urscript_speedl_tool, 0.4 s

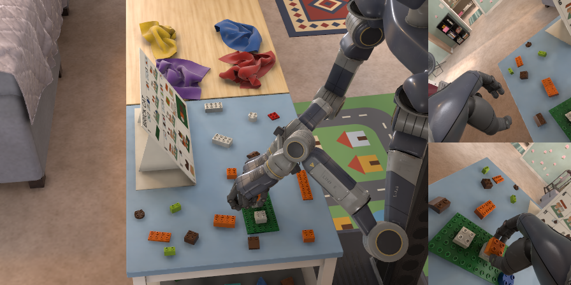R 112 1320 1255, 0 100 0, -99 0 -15, 26, tips 15 26 124, 24 66 125, 6 66 125, -10 43 56, -22 41 51. L 80 1176 1079, 0 100 0, 99 0 11, 43, tips 15 -18 124, 24 -76 125, 6 -76 125, -10 -40 66, -22 -39 60. Base. Camera 2138, -1 66 75, 100 1 0

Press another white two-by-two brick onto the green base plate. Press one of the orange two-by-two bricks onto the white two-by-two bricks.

speedl(in_tool([-0.005, -0.004, 0.020, 0.00, 0.00, 0.00]), a=5) # right
rq_move(226) # right
set_thumb([0.000, 0.000, 0.000]) # right
set_index([0.000, 0.000, 0.000]) # right
set_middle([0.000, 0.000, 0.000]) # right
set_ring([0.000, 0.000, 0.000]) # right
set_little([0.000, 0.000, 0.000]) # right
speedl(in_tool([0.000, 0.000, 0.000, 0.00, 0.00, 0.00]), a=5) # left
rq_move(139) # left
set_thumb([0.000, 0.000, 0.000]) # left
set_index([0.000, 0.000, 0.000]) # left
set_middle([0.000, 0.000, 0.000]) # left
set_ring([0.000, 0.000, 0.000]) # left
set_little([0.000, 0.000, 0.000]) # left
set_base([0.000, 0.000, 0.000])
